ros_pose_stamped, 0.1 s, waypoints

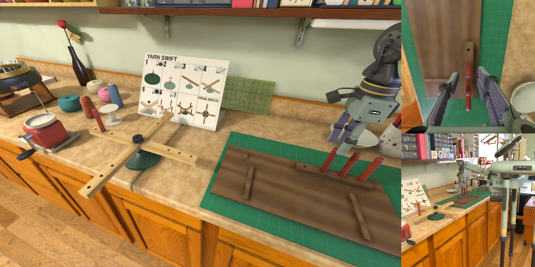R 707 -192 146, 0 0 -100, 100 1 0, 40. Base. Camera 236 33 447, 74 30 -61, 38 -93 0
pose: {position: {x: 0.7068, y: -0.1919, z: 0.1459}, orientation: {x: 0.704, y: 0.710, z: 0.001, w: 0.001}}
gripper: {position: 0.0397}
base: {forward: 0.0000, left: 0.0000, turn_left: 0.000}

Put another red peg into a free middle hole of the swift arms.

pose: {position: {x: 0.7078, y: -0.1915, z: 0.1285}, orientation: {x: 0.707, y: 0.707, z: -0.002, w: 0.001}}
base: {forward: -0.0002, left: 0.0000, turn_left: 0.000}
